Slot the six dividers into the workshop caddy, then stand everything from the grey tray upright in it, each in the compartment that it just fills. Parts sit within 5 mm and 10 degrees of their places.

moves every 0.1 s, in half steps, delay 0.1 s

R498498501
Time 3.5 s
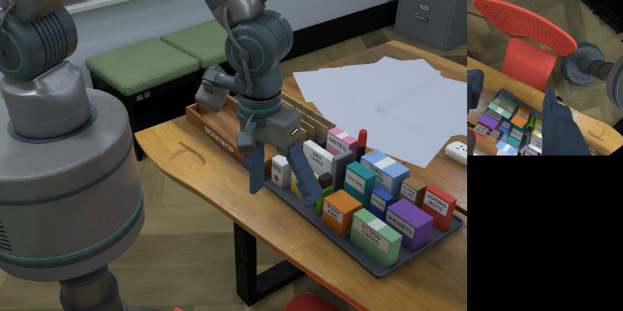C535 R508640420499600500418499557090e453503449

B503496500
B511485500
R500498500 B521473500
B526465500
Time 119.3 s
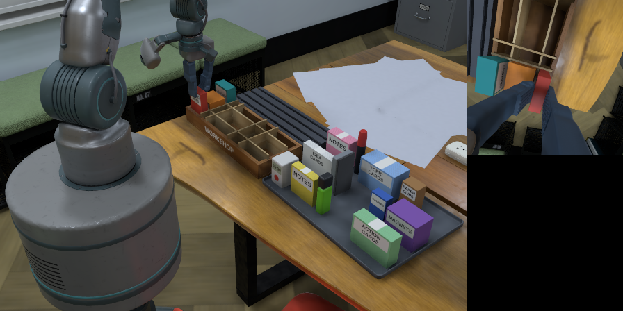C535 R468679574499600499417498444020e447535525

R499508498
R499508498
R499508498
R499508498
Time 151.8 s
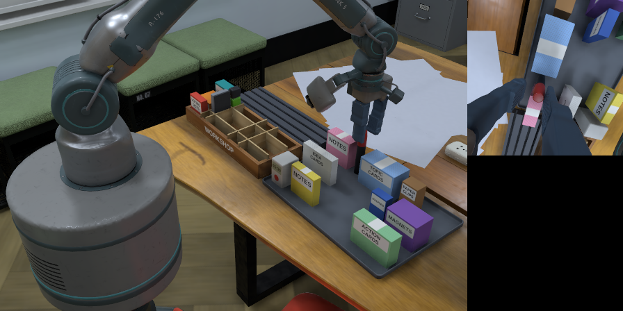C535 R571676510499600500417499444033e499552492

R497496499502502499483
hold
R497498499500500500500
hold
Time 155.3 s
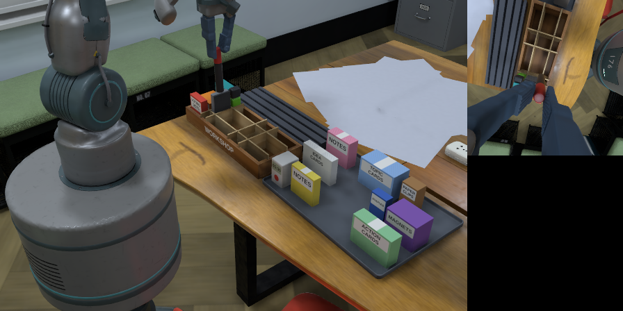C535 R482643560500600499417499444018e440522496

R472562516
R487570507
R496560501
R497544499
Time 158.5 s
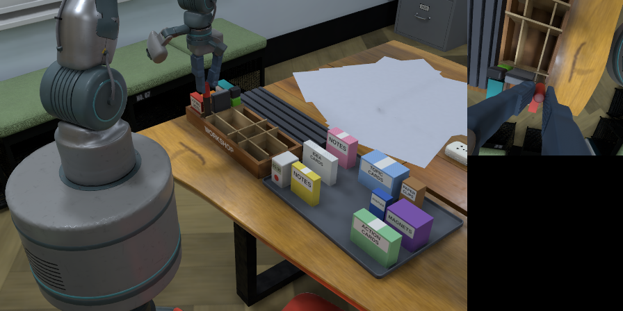C535 R475670564498600499417498444018e447529514

R499508498
R499508498
R499508498
R499510498
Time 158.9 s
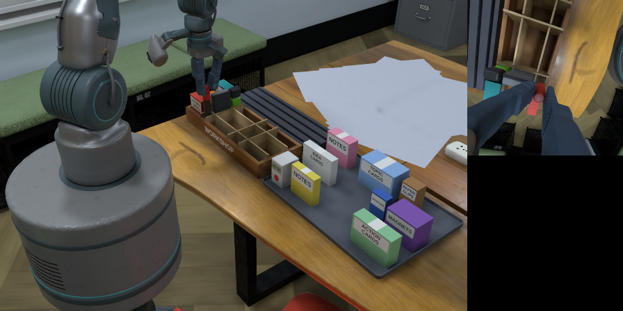C535 R475672564498600499417498444018e448530515

R499508498
R499508498
R499508498
R499508498
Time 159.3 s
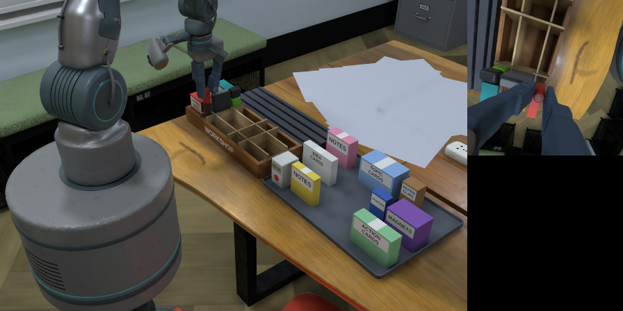C535 R475675564498600499417498444018e449532517

R499508498
R499506498
R499498498
hold
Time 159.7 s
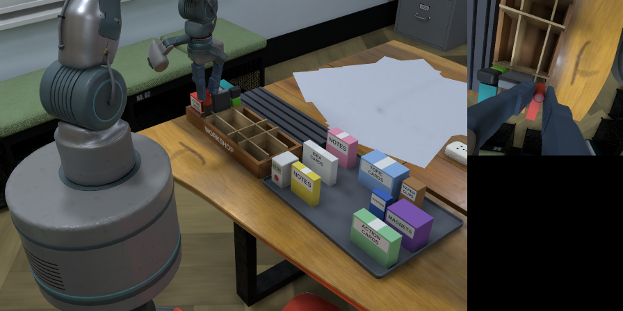C535 R475676564498600500417498444018e450532518

hold
hold
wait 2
R499498498500500500506
hold
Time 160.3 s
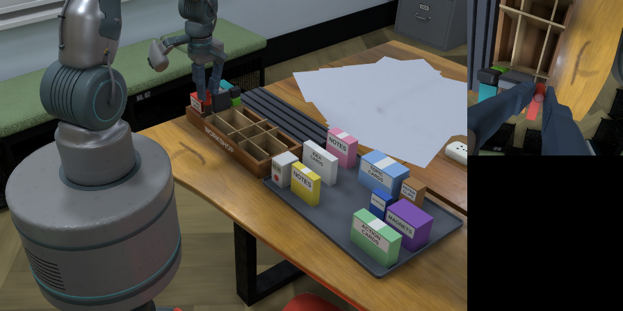C535 R475676564498600500417498444019e450532518

hold
hold
hold
hold
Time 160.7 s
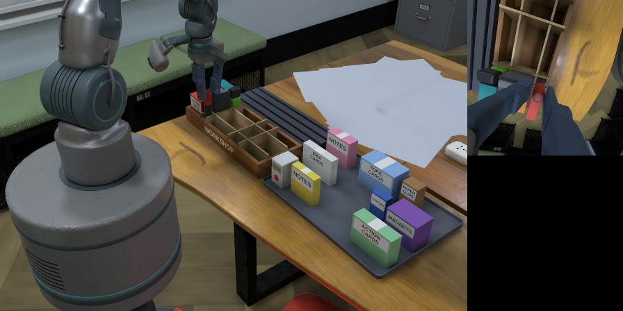C535 R475676564498600499417498444024e450532518

hold
hold
hold
R497484499
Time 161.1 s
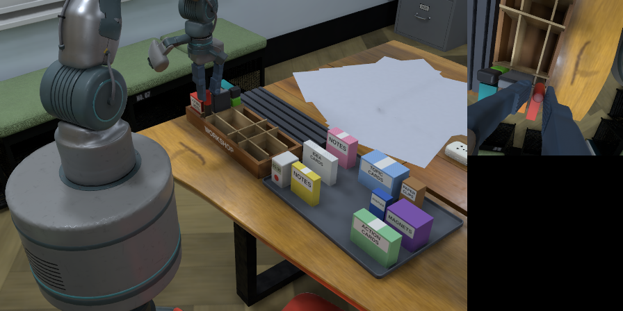C535 R475676564498600499417498444024e450532518

R497470497
R501456491
R509450482
R520450467
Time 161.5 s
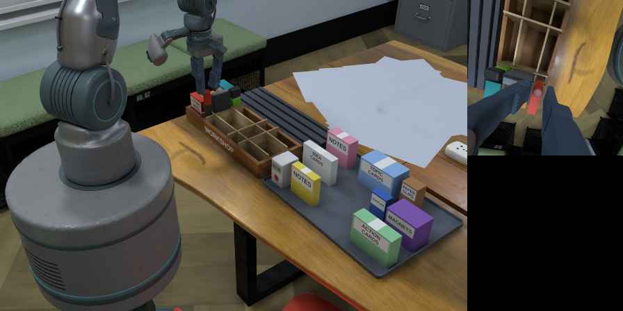C535 R475668563498600500417498444024e447529512

R533456450500500500519
R550472430
R561486415
R568500409
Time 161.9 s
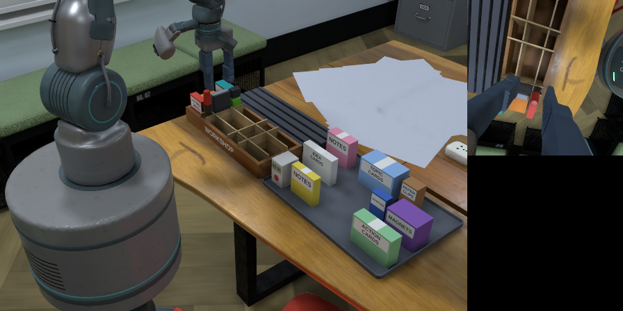C535 R483662552498600500417498444043e446525504

R567508407
R567512407
R566512405497500497500
R568514404
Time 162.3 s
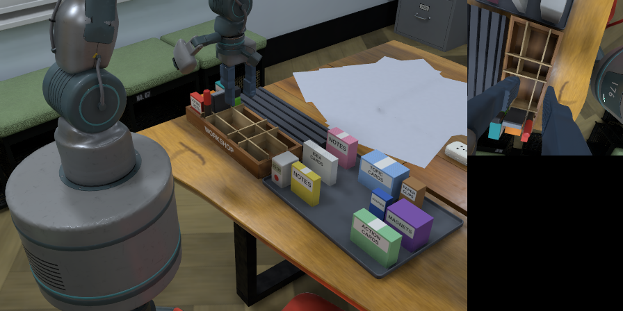C535 R496664534497600501417498444043e451525497

R568514404
R566514405
R566514405
R567514407
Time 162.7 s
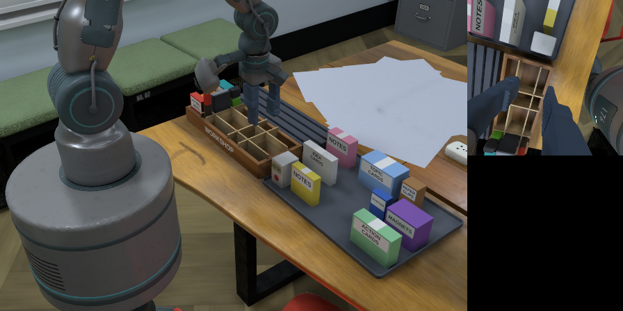C535 R512667513498600500417498444043e461526489

R567514407
R567514407
R566514405
R566514405
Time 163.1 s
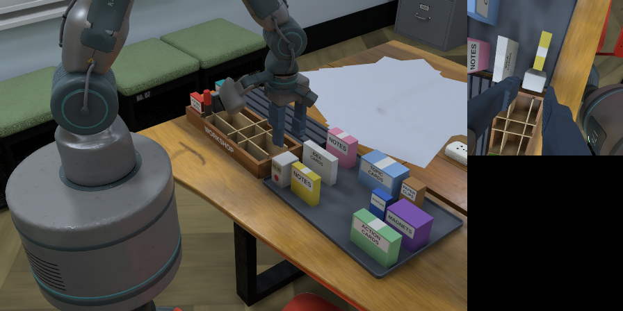C535 R526671494498600501417498444043e471530483

R566514405
R567514407
R567512407
R567512407
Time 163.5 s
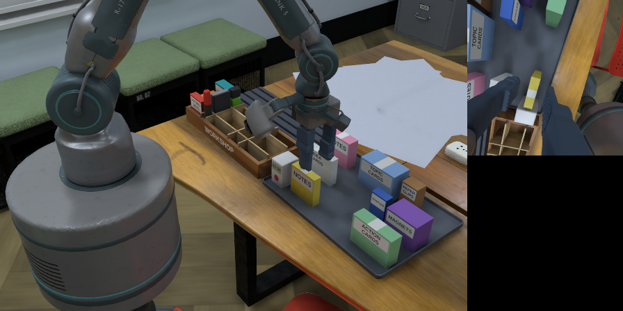C535 R539674475498600501417498444043e480535474

R564514405
R567516407
R565516407
R565516407
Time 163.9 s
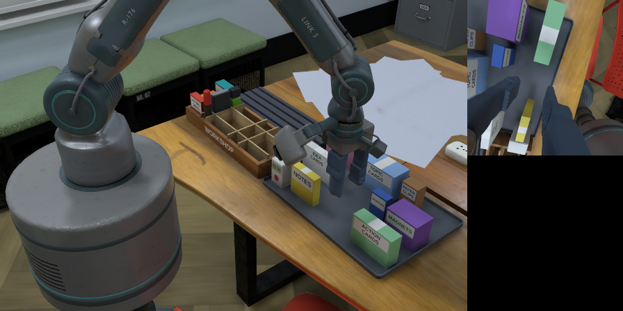C535 R553677457498600501417498444043e490542465

R561516413
R546516433
R531514455
R514508480
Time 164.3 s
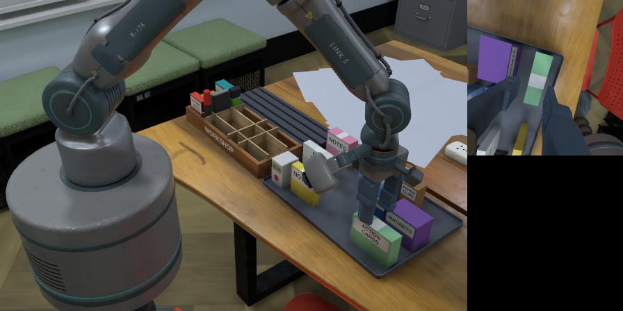C535 R563680443498600501417498444043e496549459

hold
R498498501
hold
hold
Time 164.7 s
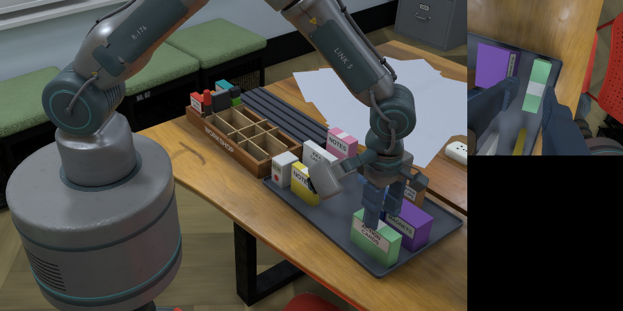C535 R564681442498600500417498444043e497551457

hold
hold
R496496499
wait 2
R498498501
hold
R498502501
R498510501501500497500
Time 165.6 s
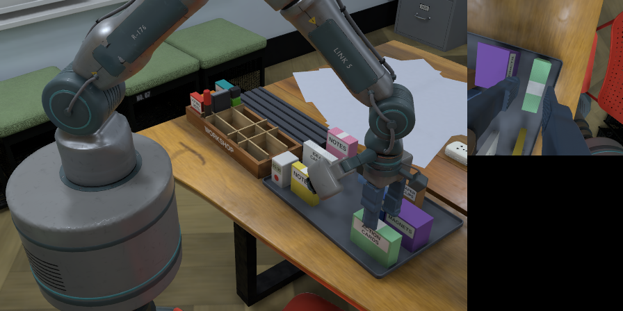C535 R564681442498600500417498444043e497550457

R498520501
R497528499
R498528501
R501520502
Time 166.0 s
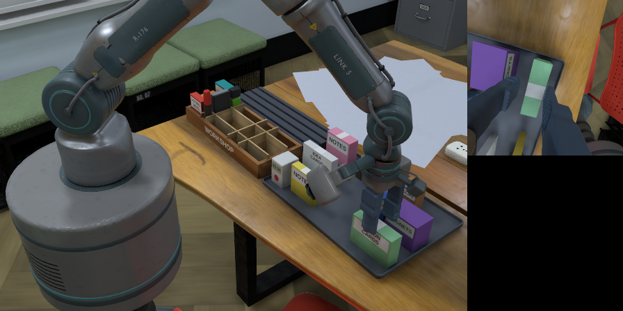C535 R564686442499600500417499444043e500553457

R501508504500500500500
R501502502
hold
R497498499
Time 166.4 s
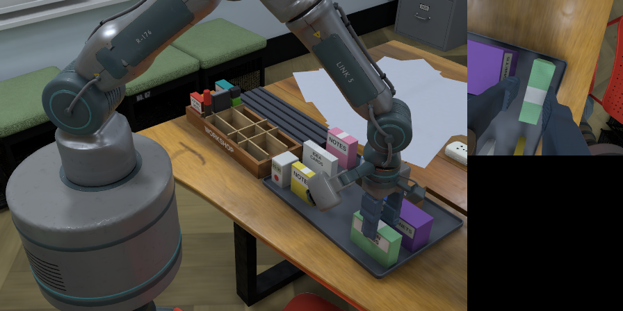C535 R564688443499600500417499444043e501554457

R497496499500500500484
hold
hold
hold
hold
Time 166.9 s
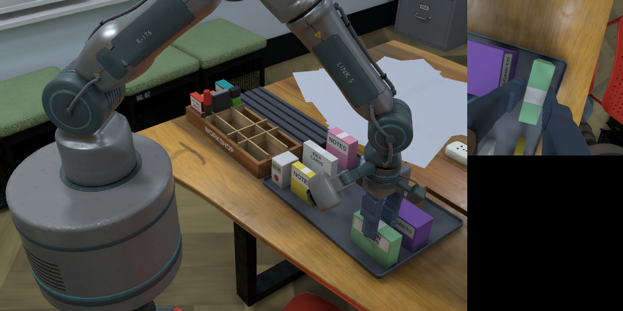C535 R564688442499600500417499444030e501554457

hold
R496498499500500500496
hold
hold
R498480501
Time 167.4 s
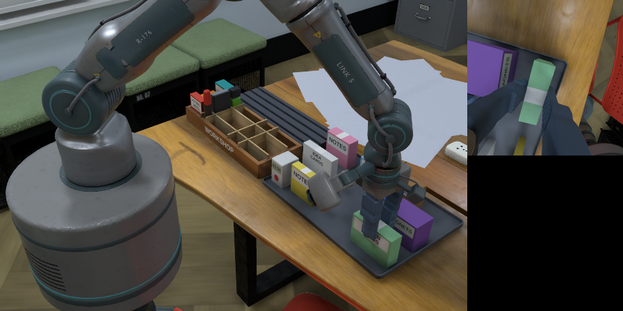C535 R564688442499600500417499444030e501554457

R497462503
R492436513
R484422527
R472420548
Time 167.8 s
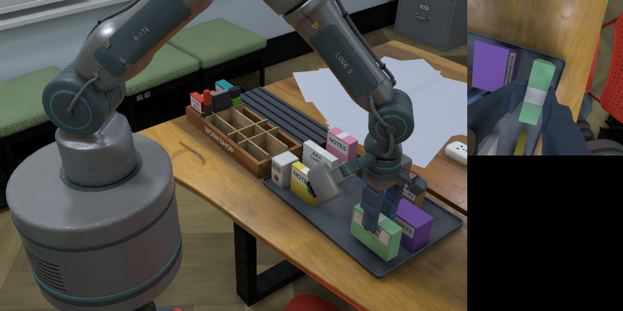C535 R564682443498600500417499444030e498551458

R462430568
R455448583
R452460593
R448474599
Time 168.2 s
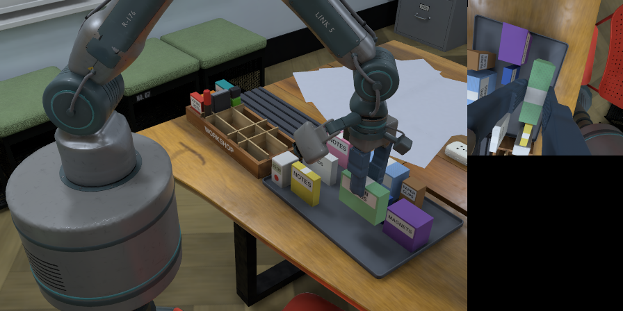C535 R557669456499600500417499444030e487540466

R446482601
R446490601
R446492599
R446492601
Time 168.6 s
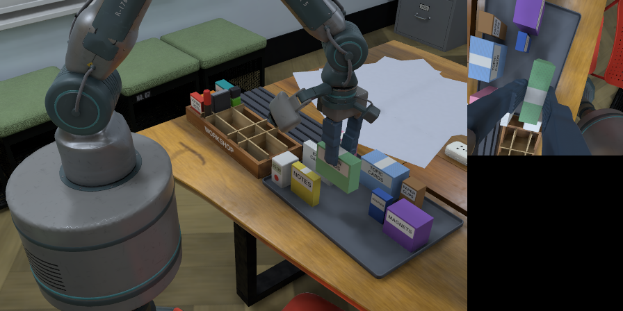C535 R547665476499600499417499444030e479534475

R446492601
R446492601
R446492601
R445494602
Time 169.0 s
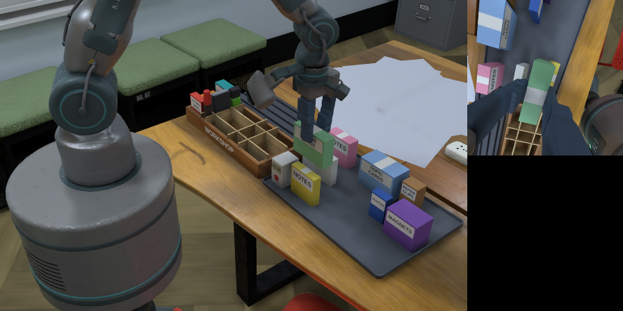C535 R535664499499600499417499444030e470530486

R447494603
R446492601
R446492601
R445494602
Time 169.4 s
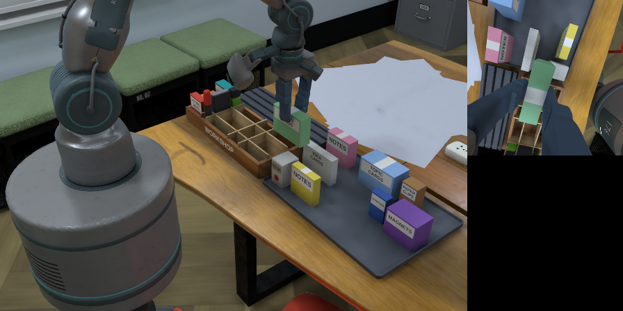C535 R526663517499600499417499444030e466529492

R445494604
R447496603
R447500603
R446508601
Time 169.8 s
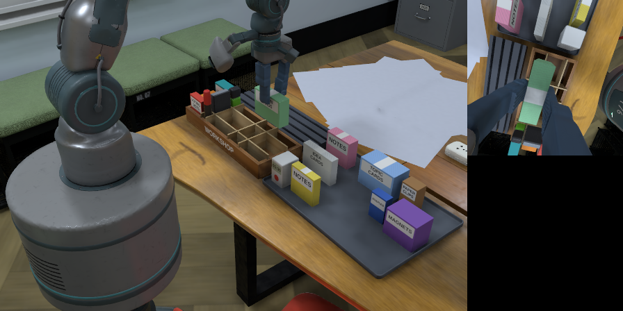C535 R515662537499600499417499444030e462529500

R450516598
R458526585
R466536567
R478538541
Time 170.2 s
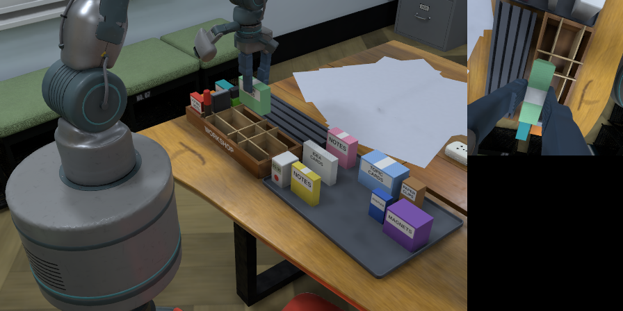C535 R505666557499600499417499444030e460532510

R488534521
R496520506
hold
R499498498
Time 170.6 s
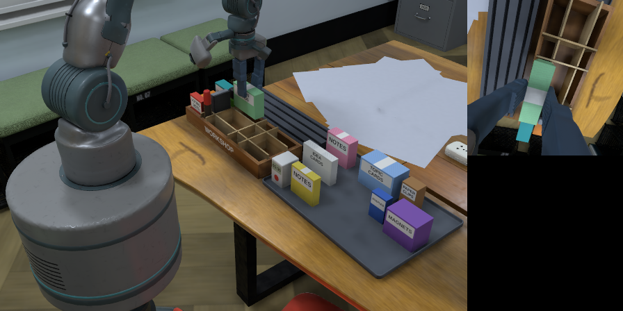C535 R502673563499600499417499444030e462536516

hold
hold
R500498500
R500500500
R500504500
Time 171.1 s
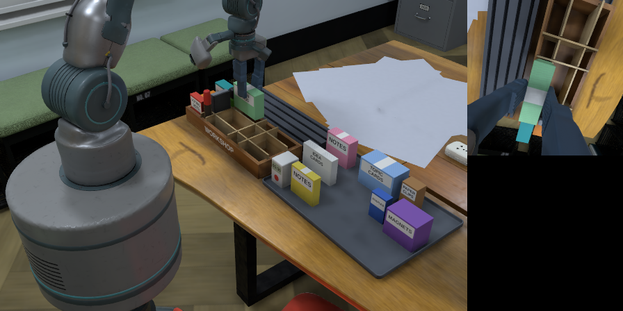C535 R502673563499600499417499444030e462536516

R500506500
R499508498
R499508498
R497508497
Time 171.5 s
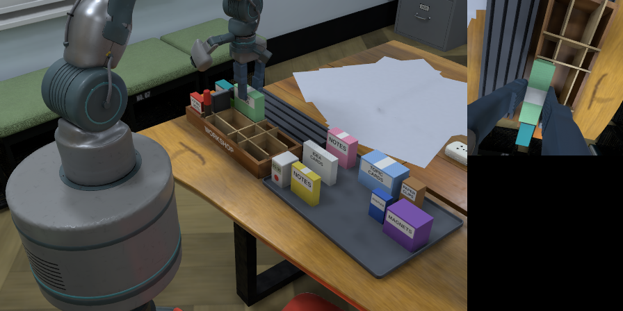C535 R503675563499600499417499444030e463537517

R497508497
R497508497
R497508499
R499508498
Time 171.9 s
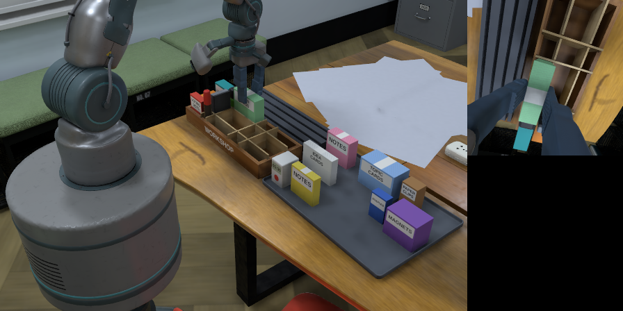C535 R502678562499600500417499444030e464538518

R500510500
R500508500
R500508500
R499508498
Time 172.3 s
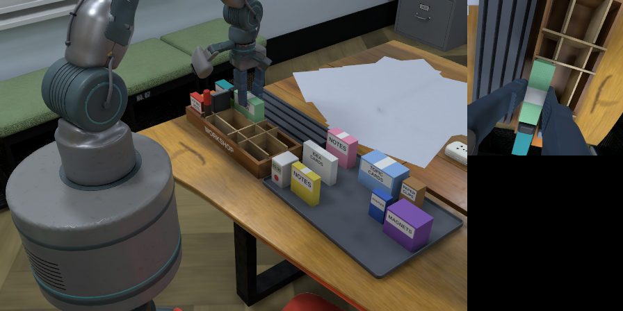C535 R502680563499600499417499444030e465539520

R497508499
R497508499
R497508499
R499508498
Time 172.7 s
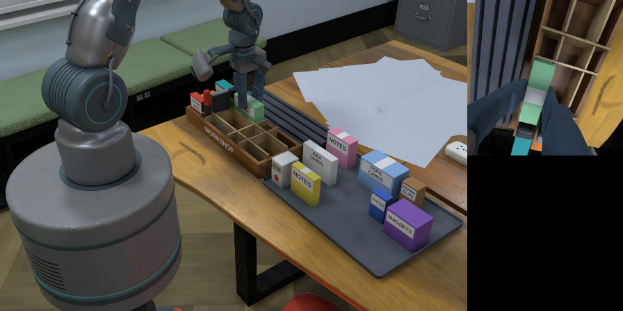C535 R502683563499600499417499444030e466540521

R500506500
R500506500
R499508498
R497508499
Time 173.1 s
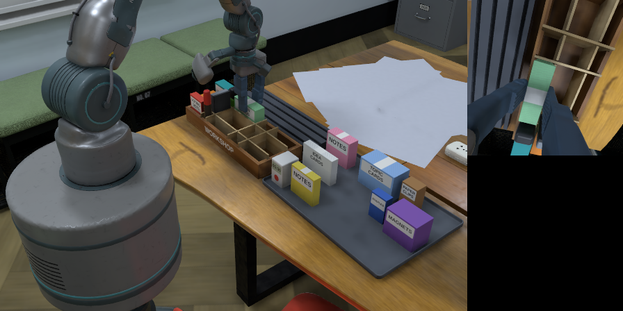C535 R502685563499600500417499444030e467541522

R497508499
R497508499
R499508498
R500506500
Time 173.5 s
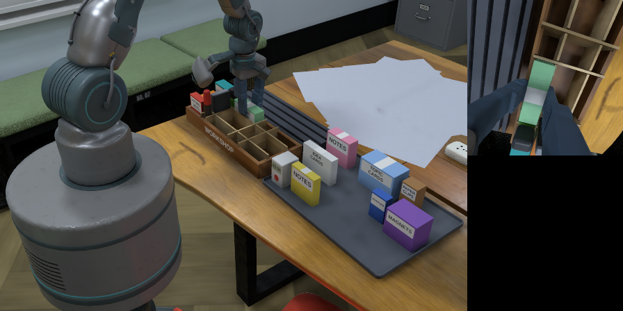C535 R502687563499600499417499444030e468542523

R500506500
R499506498
R499496498
hold
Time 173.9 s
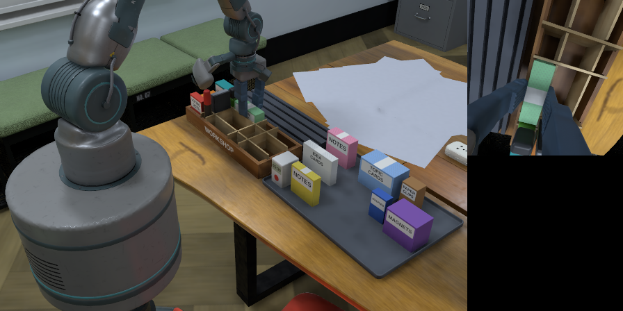C535 R502688563499600500417499444030e469543524

hold
R497498499
hold
hold
R497498499500500500510
